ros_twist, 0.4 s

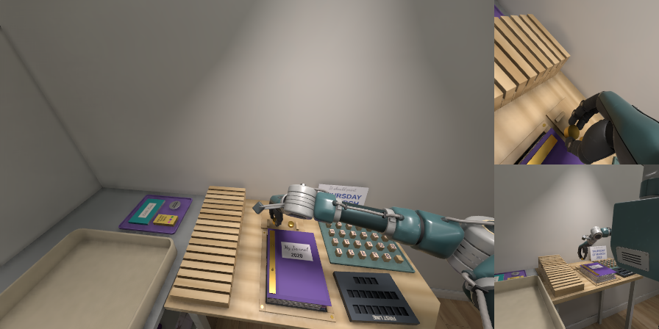R 537 -107 110, 0 -1 -100, 99 14 0, 18, tips 15 30 124, 24 62 125, 6 63 125, -10 43 56, -22 42 51. Base. Camera 143 -4 608, 84 0 -55, 0 -100 0

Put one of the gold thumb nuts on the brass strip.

twist: {linear: {x: -0.183, y: 0.032, z: 0.010}, angular: {x: -0.01, y: 0.00, z: 1.12}}
gripper: {position: 0.003}
thumb: {thumb_x: 0.000, thumb_y: 0.000, thumb_z: 0.000}
index: {index_x: 0.000, index_y: 0.000, index_z: 0.000}
middle: {middle_x: 0.000, middle_y: 0.000, middle_z: 0.000}
ring: {ring_x: 0.000, ring_y: 0.000, ring_z: 0.000}
little: {little_x: 0.000, little_y: 0.000, little_z: 0.000}
cmd_vel: {linear: {x: 0.000, y: 0.000}, angular: {z: 0.000}}
